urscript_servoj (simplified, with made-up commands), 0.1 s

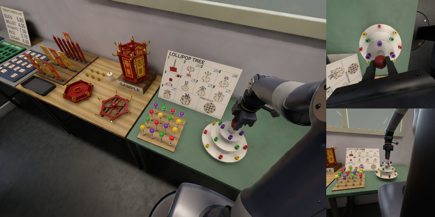R joints -7 26 98 0 57 82, 449 45 200, -1 0 -100, -97 -24 1, 31. Torso joints 539. Base. Camera 8 186 757, 55 26 -80, 42 -91 0
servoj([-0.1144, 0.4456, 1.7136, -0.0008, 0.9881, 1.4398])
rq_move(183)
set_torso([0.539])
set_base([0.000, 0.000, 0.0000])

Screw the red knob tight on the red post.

servoj([-0.1156, 0.4444, 1.7173, -0.0079, 0.9855, 1.9247])
rq_move(210)
set_base([0.000, 0.000, 0.0003])
